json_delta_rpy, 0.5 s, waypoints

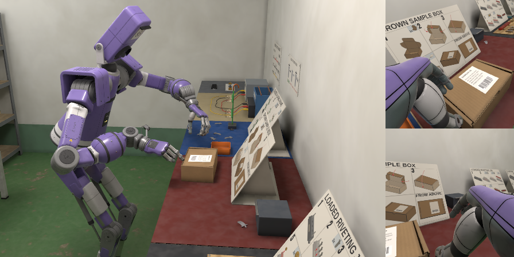R 454 -179 939, 66 28 -70, 70 -57 43, 40, tips 15 9 124, 15 84 125, 6 43 75, -10 40 66. L 467 90 969, -6 -41 -91, -93 35 -10, 50, tips 15 -14 124, 21 -79 126, 4 -79 126, -13 -80 122. Base. Camera 893 -1582 1586, -24 91 -33, 97 26 0

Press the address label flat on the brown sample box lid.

{"right": {"position": {"x": 0.2, "y": -63.2, "z": 32.3}, "rotation": {"roll": -3.5, "pitch": 13.9, "yaw": 25.4}, "thumb": {"thumb_x": 0.0, "thumb_y": 0.1, "thumb_z": 0.0}, "index": {"index_x": 0.1, "index_y": -0.3, "index_z": 0.0}, "middle": {"middle_x": -0.4, "middle_y": 0.0, "middle_z": -0.1}, "ring": {"ring_x": -0.2, "ring_y": 0.5, "ring_z": -0.1}}, "left": {"position": {"x": 7.6, "y": 108.8, "z": 26.7}, "rotation": {"roll": -1.3, "pitch": -3.6, "yaw": 13.0}, "thumb": {"thumb_x": 0.1, "thumb_y": -0.1, "thumb_z": 0.0}, "index": {"index_x": 0.1, "index_y": 0.3, "index_z": 0.1}, "middle": {"middle_x": 0.0, "middle_y": -0.1, "middle_z": 0.0}, "ring": {"ring_x": 0.2, "ring_y": 0.6, "ring_z": 0.6}}, "base": {"forward": 0.0, "left": -0.1, "turn_left": 0.0}}
